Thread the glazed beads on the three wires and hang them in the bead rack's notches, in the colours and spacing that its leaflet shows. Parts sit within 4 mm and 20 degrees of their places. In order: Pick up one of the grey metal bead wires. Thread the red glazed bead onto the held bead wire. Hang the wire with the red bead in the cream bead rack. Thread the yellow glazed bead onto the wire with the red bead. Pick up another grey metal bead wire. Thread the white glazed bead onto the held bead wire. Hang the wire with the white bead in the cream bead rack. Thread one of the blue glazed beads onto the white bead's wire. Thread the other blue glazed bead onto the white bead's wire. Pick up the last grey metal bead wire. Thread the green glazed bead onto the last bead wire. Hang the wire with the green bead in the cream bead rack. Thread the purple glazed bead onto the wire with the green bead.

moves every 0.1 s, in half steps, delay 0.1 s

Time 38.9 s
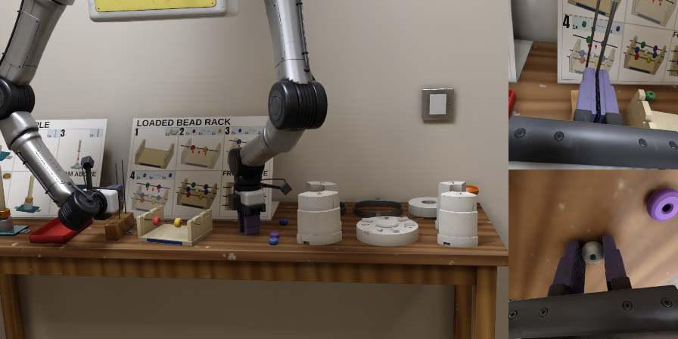C512 R492623657500600500543500410023e521535592 L409596672533500594594501467002e350531653

hold
R502498500 L502498500
R502486500 L502488500
R500466502 L502474500
R497434507 L502452500
R494406515 L504438501
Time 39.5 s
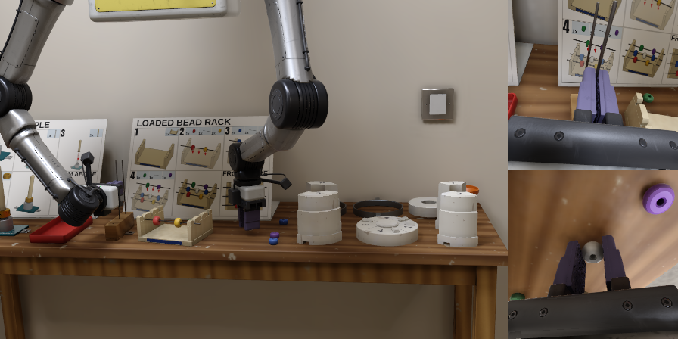C512 R492615657500600500543500410023e522534590 L409591672533500594594501467002e346529654

R488384530e501496492 L511442506495496495500
R482376545500500502500e493506509 L518456513488490490500
R474380556501500510500e487514524 L528472522475476483500
R467392562501500522500e483518533 L532484526462464475500
R465414564504502542500e489516534 L538490527451456469500
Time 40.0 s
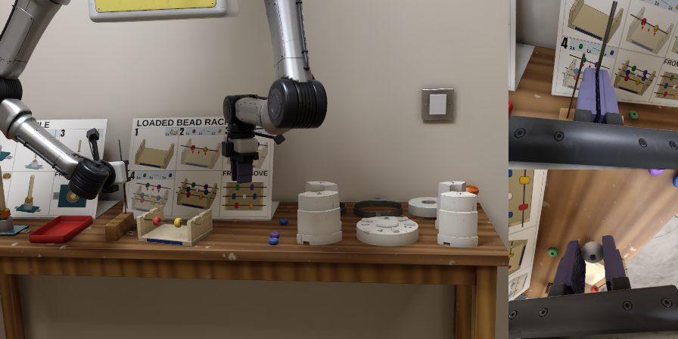C512 R487588667495600501543503410023e521534590 L413581675522510597597489479002e342526655

R461436562507502562500 L540492526444450466500
R462462556508502578500 L540492524440448464500e529518494
R465478548509504586500 L542492522440446464500
R473486534509506590500 L542492524440446464500
R479486521509504590500 L543492518440448464500
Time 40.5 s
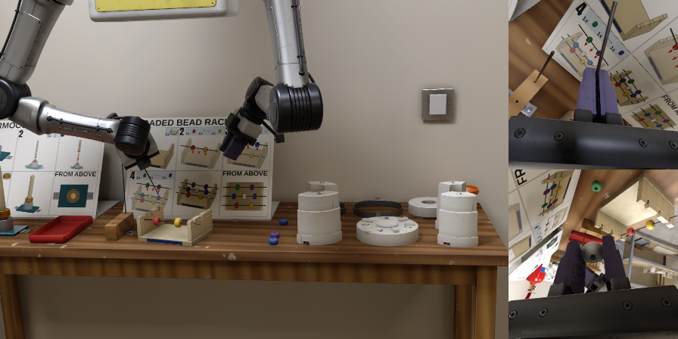C512 R478576681439579508530532410023e520537597 L424579682490556582586463535002e349531653

R487486510509504588500e498502500 L545490516440448464500
R493484507511506585500e483504507 L547490517440446464500
R496486503509506575500e477506511 L549488517442446464500
R498488502507504564500e478508517 L549488515442448464500
R498492502505502544500 L544488514447454468500
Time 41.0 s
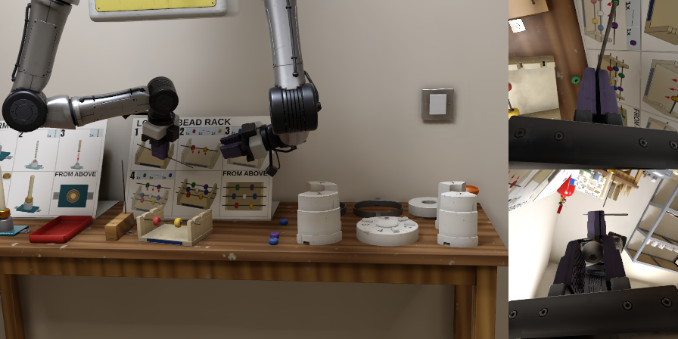C512 R476572683403518515495550414023e519538598 L436576686486593534545476586002e362537650

R498494502502502528500 L538488512455460472500
L529490508467472481500
R500498498501500504500 L521494505478482487500
L510498502489490494500
R500500500
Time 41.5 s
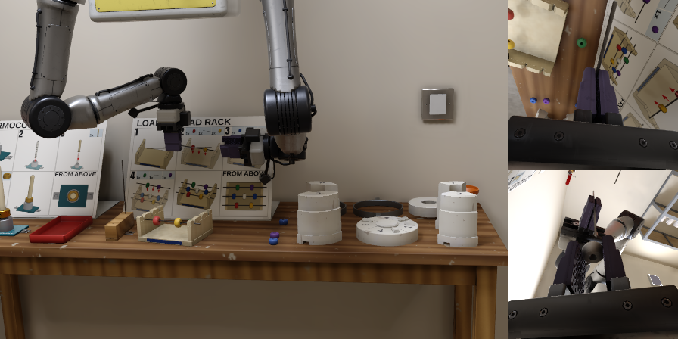C512 R476571683401500517486550415023e516539601 L444574689500600500517500599002e374541648

hold
hold
hold
R494500501
R488498502
R480498503
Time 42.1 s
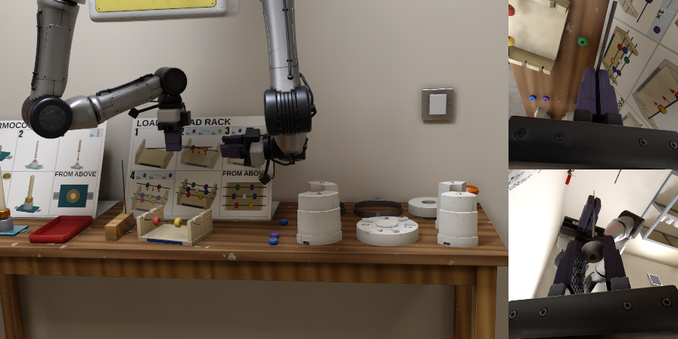C512 R476571683401500517486550415023e516539601 L444574689500600500516500599002e374541648

R476498502
R470500502
R468500505
R460500506
R453500507
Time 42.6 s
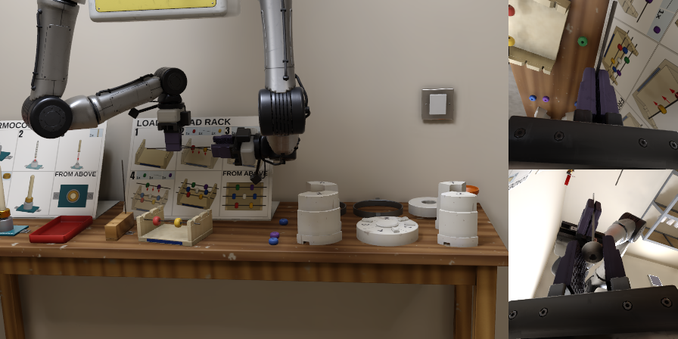C512 R468571684401500517486550415023e512539602 L444574689500600500516500599002e374541648

R449500508
R451500509
R462500506
R476500504498500500511
hold
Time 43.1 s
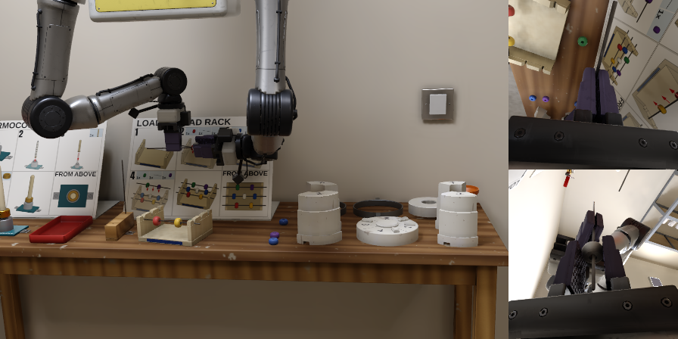C512 R457571686401500517486550415023e506540603 L444574689500600500516500599002e374541648

R498500500500500500500
hold
hold
hold
R502500500
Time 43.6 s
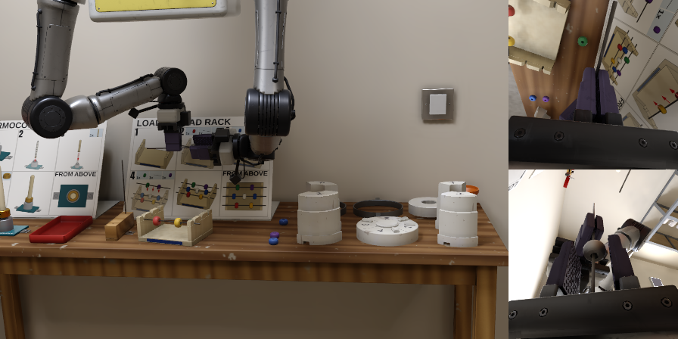C512 R456571686401500517486550415034e506540603 L444574689500600500516500599002e374541648

R520500497
R542500494
R567500490
R581500486500500498506e541496488
R570502479500496490500
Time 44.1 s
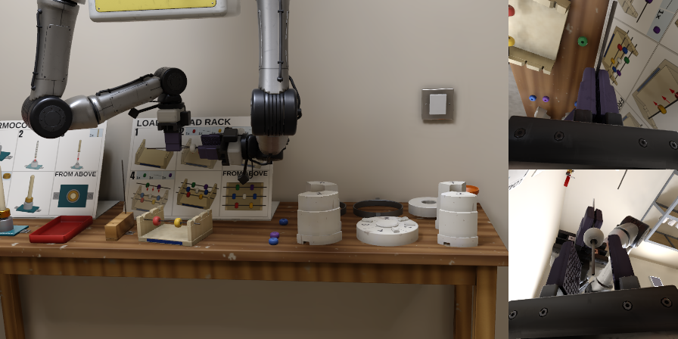C512 R466571685401500517486550415034e512539601 L444574689500600500516500599002e374541648

R548504473503494479500 L500500500500500498500
R540508454506488461500 L502500500499500490500
R545512433510482442500 L504500499497500478500
R552516417511476428500e569460433 L510500497493500456500
R558520412512474419500e565454432 L512496498491500439500
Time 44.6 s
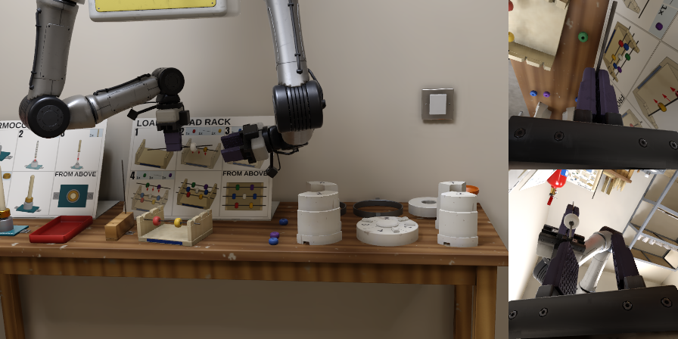C512 R478573675404526509507554416040e523535593 L444574689507600498517500599002e373541646

R558538412514474417500e553452435 L510494499490500431500
R564560414514476417500 L510492499490500433500
R566592413512476417500 L508494499494498446500
R566614415512476419500 L504496499497498464500
R563620422511476424500 L502498500497500480500
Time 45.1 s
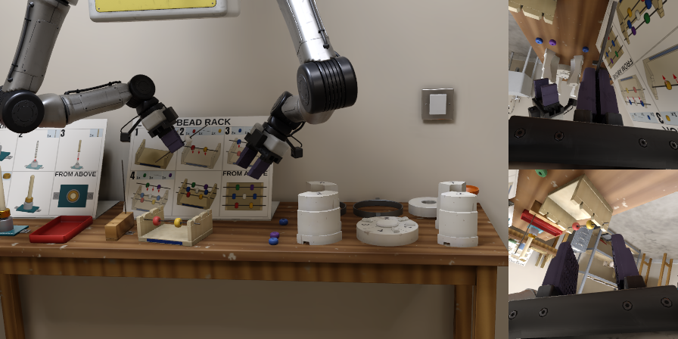C512 R493586652446584498560537429040e535523577 L447573688556582490517500599002e359536639

R558608431510478432500 L500498500499500494500
R545582447508484446500 L498500502501500508500
R531558463507488463500 L498504500503500522500
R515532482503494479500 L496506501507502544500
R507514493 L492506501509500563500
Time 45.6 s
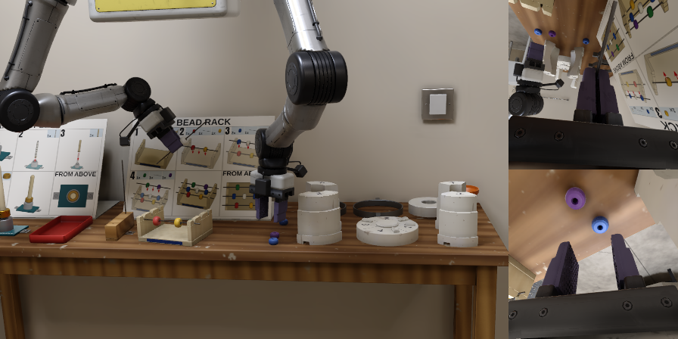C512 R506610636496600500582503443040e528520570 L447573688558581490516500599002e358535639

L488504504510500569500e562526533
L486502504510500567500
L488500504508500553500
L492498503505498536500
L496500499503500518500
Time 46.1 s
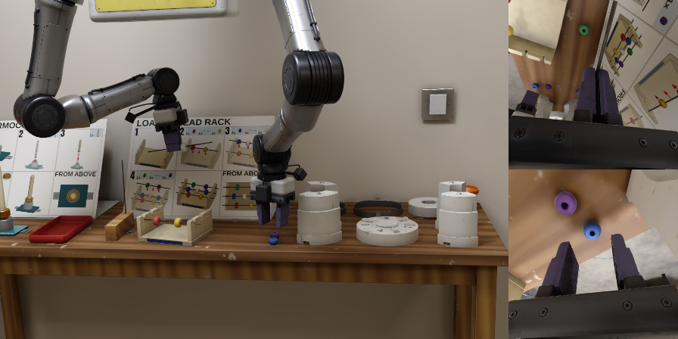C512 R507611635500600500582500443040e527520570 L444574689508600499517500599002e371541647

L500500498501500508500
hold
hold
hold
R500512500
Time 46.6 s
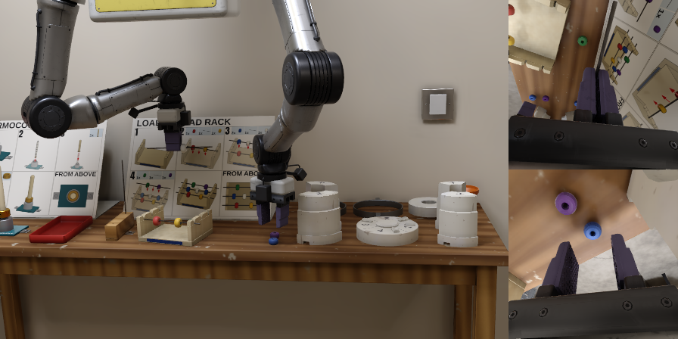C512 R507611635499600500582500443040e527520570 L444574688500600500516500599002e374541648

R500524500
R498540500
R498550500
R500544500
R500526500500500498478
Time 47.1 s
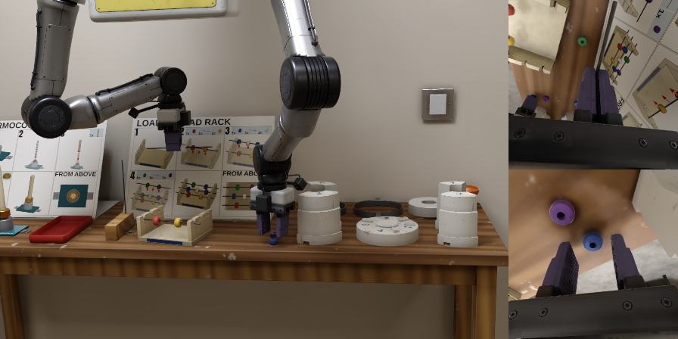C512 R507619635499600500582500443040e526523573 L444574688500600500516500599002e374541648

R502512498 L500500500
R500504500500500500500
hold
hold
hold
